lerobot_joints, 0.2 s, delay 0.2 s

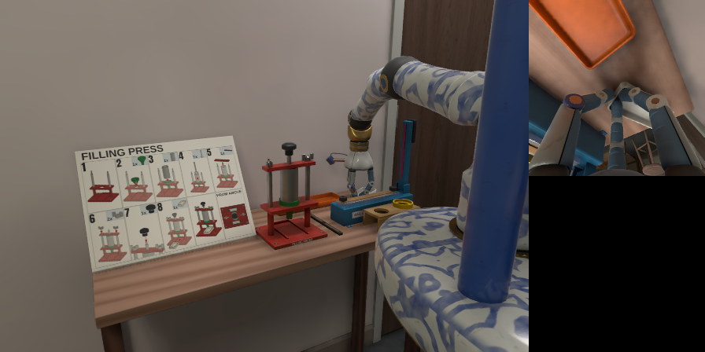R joints 0 73 -13 47 14 62 41, 688 -60 744, -1 -1 -100, 61 -79 0, 10, tips 0 -14 146, 11 6 146, -11 6 146. Torso joints 495. Base. Camera -376 473 1137, 94 -19 -27, -21 -98 -3
{"j1.pos": 0.2, "j2.pos": 73.0, "j3.pos": -13.1, "j4.pos": 46.9, "j5.pos": 14.0, "j6.pos": 61.6, "j7.pos": 41.2, "grip.pos": 7, "thumb_x.pos": 0.0, "thumb_y.pos": -13.7, "thumb_z.pos": 146.2, "index_x.pos": 10.6, "index_y.pos": 6.0, "index_z.pos": 145.7, "middle_x.pos": -10.7, "middle_y.pos": 6.5, "middle_z.pos": 145.8, "t1.pos": 494.8, "forward.pos": 0.0, "left.pos": 0.0, "turn_left.pos": 0.0}

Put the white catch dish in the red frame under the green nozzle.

{"j1.pos": 0.2, "j2.pos": 73.0, "j3.pos": -13.1, "j4.pos": 47.0, "j5.pos": 14.0, "j6.pos": 61.5, "j7.pos": 41.2, "grip.pos": 1, "thumb_x.pos": 0.0, "thumb_y.pos": -12.3, "thumb_z.pos": 147.4, "index_x.pos": 6.1, "index_y.pos": 3.9, "index_z.pos": 146.4, "middle_x.pos": -6.2, "middle_y.pos": 3.0, "middle_z.pos": 146.6, "t1.pos": 494.7, "forward.pos": 0.2, "left.pos": 0.1, "turn_left.pos": 0.0}
